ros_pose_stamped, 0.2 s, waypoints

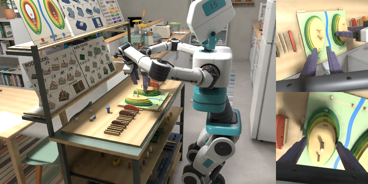R 477 -93 938, -1 1 -100, -3 100 1, 88. L 475 137 1073, -3 -50 -87, -5 -86 50, 26. Base. Camera 8 1482 1574, 30 -88 -38, -95 -31 -4
right_pose: {position: {x: 0.4767, y: -0.0929, z: 0.9376}, orientation: {x: 0.015, y: -1.000, z: -0.004, w: 0.003}}
right_gripper: {position: 0.0877}
left_pose: {position: {x: 0.4746, y: 0.1365, z: 1.0725}, orientation: {x: 0.965, y: -0.030, z: -0.008, w: 0.259}}
left_gripper: {position: 0.0264}
base: {forward: 0.0000, left: 0.0000, turn_left: 0.000}

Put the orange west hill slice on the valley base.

right_pose: {position: {x: 0.4732, y: -0.1088, z: 0.9773}, orientation: {x: 0.009, y: -1.000, z: -0.001, w: 0.000}}
left_pose: {position: {x: 0.4784, y: 0.0839, z: 1.0780}, orientation: {x: 0.966, y: -0.030, z: -0.008, w: 0.259}}
left_gripper: {position: 0.0747}
base: {forward: 0.0001, left: -0.0001, turn_left: 0.000}
